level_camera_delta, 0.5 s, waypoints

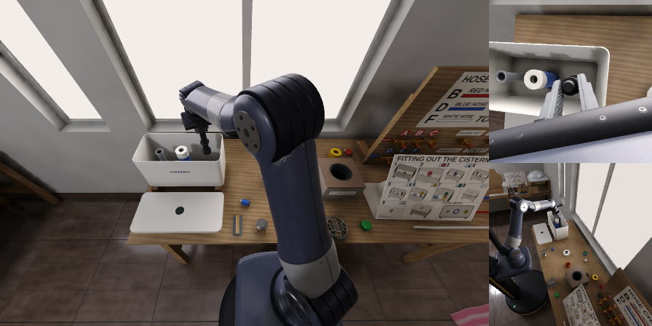R -167 480 561, -15 89 44, 94 -2 34, 23. Base. Camera 802, 0 77 63, 100 0 0

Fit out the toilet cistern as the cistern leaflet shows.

R501601500500500500490 B500501500
